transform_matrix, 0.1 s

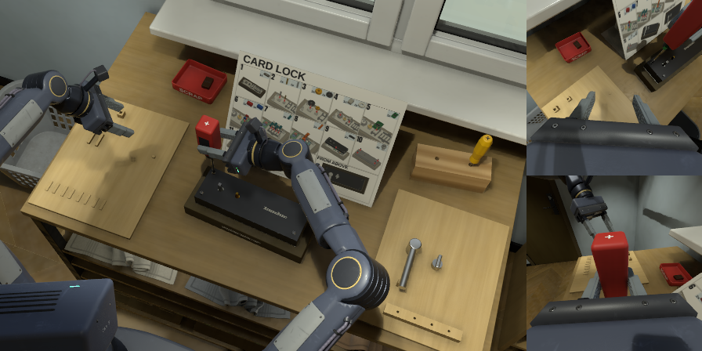R 584 81 232, 6 95 -30, 100 -6 1, 42. L 567 292 229, 40 -40 -82, -71 -71 0, 68. Base. Camera -81 -298 1413, 46 17 -87, 36 -93 1
right matrix: 0.006 0.998 0.062 0.584 0.297 -0.061 0.953 0.081 0.955 0.013 -0.297 0.232; gripper: 0.042
left matrix: 0.580 -0.709 0.401 0.567 -0.586 -0.705 -0.399 0.292 0.566 -0.003 -0.825 0.229; gripper: 0.068
base: 0.000 0.000 0.000

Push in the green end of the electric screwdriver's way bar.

right matrix: 0.007 0.998 0.061 0.584 0.299 -0.061 0.952 0.081 0.954 0.011 -0.299 0.225; gripper: 0.032
